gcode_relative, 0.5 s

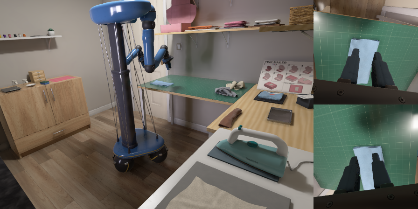R 406 -169 1023, 34 0 -94, -94 -1 -34, 26. L 406 200 1021, 34 0 -94, 94 1 34, 26. Base. Camera -1195 -1391 1380, 70 62 -36, 65 -76 -6

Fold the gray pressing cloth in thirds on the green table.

M100 (base) 0.0 -65.7 0.0
